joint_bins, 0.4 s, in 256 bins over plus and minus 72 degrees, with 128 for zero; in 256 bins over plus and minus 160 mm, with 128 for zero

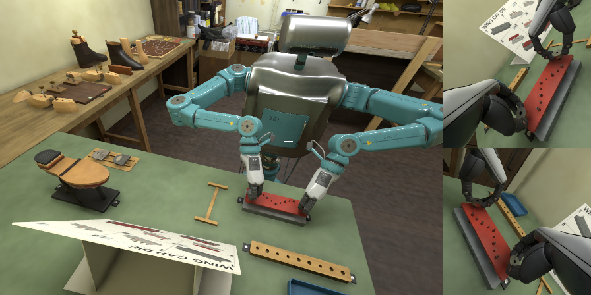R joints 88 37 -78 119 51 -80 61, 509 -81 923, 0 0 -100, 94 34 0, 18, tips 15 31 124, 24 63 126, 6 65 125. L joints 118 38 -113 120 59 -57 74, 510 97 923, 0 0 -100, -94 35 0, 18, tips 15 -31 124, 23 -65 126, 6 -62 125. Torso joints 235. Base. Camera 939 -107 1478, -73 -15 -66, -25 97 6

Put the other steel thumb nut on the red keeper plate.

127 128 128 128 127 128 128 7 128 126 128 128 128 128 128 129 128 127 128 128 128 127 128 128 8 128 128 128 128 128 128 128 128 128 128 128 128 128
